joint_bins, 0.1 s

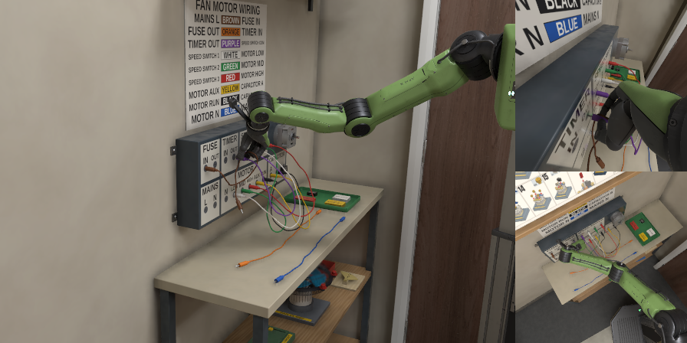R joints 32 47 63 -105 137, 440 -671 271, 29 -37 -88, -90 -41 -13, 0, tips 16 36 106, 19 56 109, 6 45 63, -10 43 57. Torso joints 906. Base. Camera 1355 576 647, -60 -76 -25, -79 61 2

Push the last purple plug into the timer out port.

131 128 123 131 127 2 128 128 128 128 128 128 128 128 128 128 128 128 128 128 128 128
